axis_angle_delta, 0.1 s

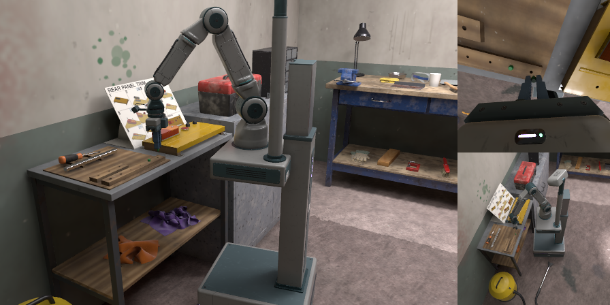R 394 216 923, 0 0 -100, 13 -99 0, 10. Base. Camera -361 1606 1433, 29 -90 -33, -95 -31 0

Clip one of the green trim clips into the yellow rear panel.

position: -0.6 -2.8 1.7; gripper: 0.0
base: 0.0 0.0 0.0
